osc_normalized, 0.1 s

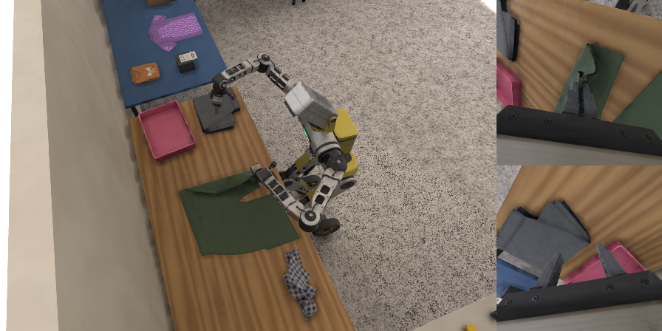R 498 -352 1000, 15 -8 -99, 42 91 -1, 61. L 401 57 887, 11 -56 -82, -22 79 -57, 5. Base. Camera 572 910 2393, -9 -52 -85, -97 25 -5

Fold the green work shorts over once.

[0.003, 0.000, 0.001, 0.000, 0.000, 0.000, -0.10, -0.014, -0.046, 0.003, -0.001, 0.001, -0.024, 0.93, 0.020, 0.002, 0.029]
